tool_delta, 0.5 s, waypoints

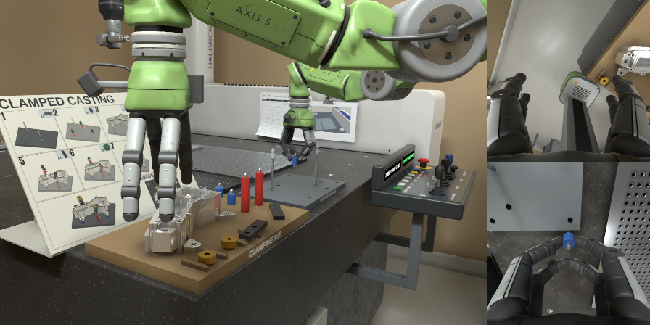R 169 240 1271, 0 100 0, -85 0 52, 12, tips 18 -14 146, 18 15 146, -18 4 142, -18 -6 142. L -95 133 482, 0 100 0, 0 0 100, 126, tips 18 74 147, 18 -74 147, -18 -74 147, -18 74 147. Base. Camera 1157, 0 20 98, 100 -2 0

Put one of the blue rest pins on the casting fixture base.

R539425496500494473488t500521489i500470484m500480489r500520489 L499500500500500500500 B500499500
